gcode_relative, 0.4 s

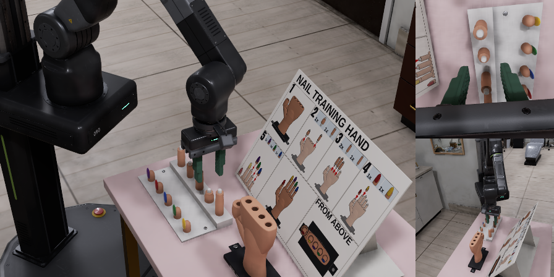R 514 -127 102, 0 0 -100, -57 -82 0, 40. Camera 1022 -1111 1018, -37 71 -60, 89 46 0

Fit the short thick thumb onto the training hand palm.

G91 G1 X0.8 Y1.0 Z-38.3
